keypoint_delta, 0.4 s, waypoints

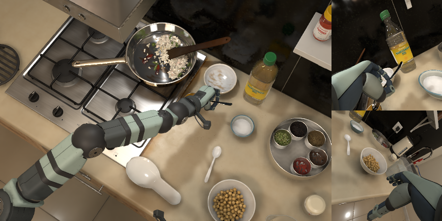R 69 1259 135, 0 100 0, 98 0 22, 81, tips 13 -10 103, 18 89 104, 3 90 105, -11 90 102. L 151 1295 577, 50 86 6, -39 29 -87, 0, tips 15 -31 90, 16 -45 92, 5 -37 57, -9 -35 50. Camera 1388, -2 92 39, 100 2 0

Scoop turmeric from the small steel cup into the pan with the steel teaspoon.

R500500500500500500500500500 L456509514555459495549458497t500497498i501505496m500500500r500500500
